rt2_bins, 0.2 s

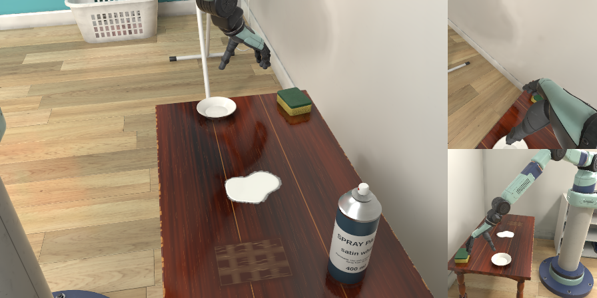R 577 512 564, -15 19 -97, 95 29 -9, 96, tips 15 -12 123, 21 106 124, 4 106 125, -13 107 122, -28 104 102. Camera 382 -581 1095, 10 80 -60, 99 -15 -3

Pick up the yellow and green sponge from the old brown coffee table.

0 155 119 121 118 122 127 0 128 128 128 128 128 128 128 128 128 128 128 128 128 128 128
